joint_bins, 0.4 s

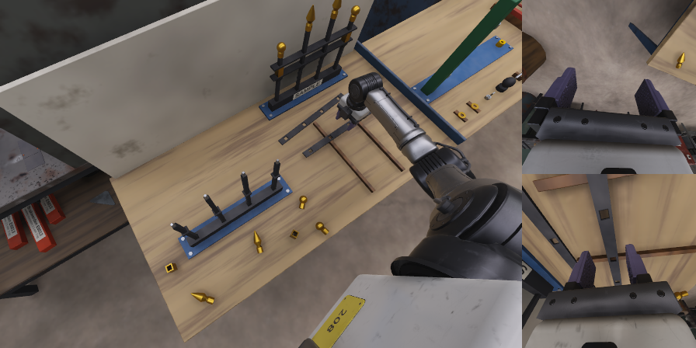R joints -4 42 15 75 42 -85 -103, 342 -626 86, 0 0 -100, -99 15 0, 50. L joints -23 59 18 126 62 -100 23, 304 461 272, 0 0 -100, 0 -100 0, 94. Torso joints 507. Base. Head -45 69. Camera 200 -40 851, 26 -26 -93, -71 -71 0

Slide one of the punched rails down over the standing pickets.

138 120 117 97 120 152 120 26 128 128 127 128 128 128 128 255 128 128 128 128 128 128
